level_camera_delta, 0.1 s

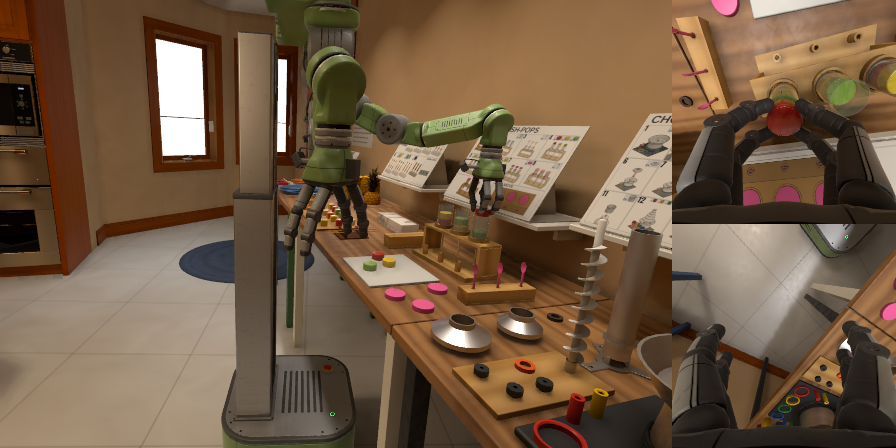R -3 177 621, 0 100 0, 65 0 76, 126, tips 18 -74 147, 18 74 147, -18 74 147, -18 -74 147. L 447 208 1106, 0 100 0, -12 0 99, 22, tips 19 19 146, 18 -19 146, -18 -19 146, -18 19 146. Base. Camera 415, 1 24 97, 100 -5 0

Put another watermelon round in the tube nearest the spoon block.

R500500500i500500500m500500500 L501507499500500500485t500497499i500503499m500503499r500497499 B500500500
